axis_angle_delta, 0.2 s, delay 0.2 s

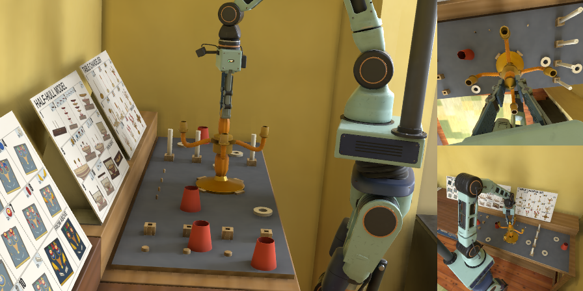R 439 12 1052, -1 0 -100, 40 -91 0, 28. Base. Camera 8 1759 1418, 24 -94 -26, -96 -26 6

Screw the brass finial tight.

position: 0.1 0.2 0.0; rotation: -0.29 -0.69 0.67 0.6; gripper: 4.2
base: 0.0 0.0 0.0
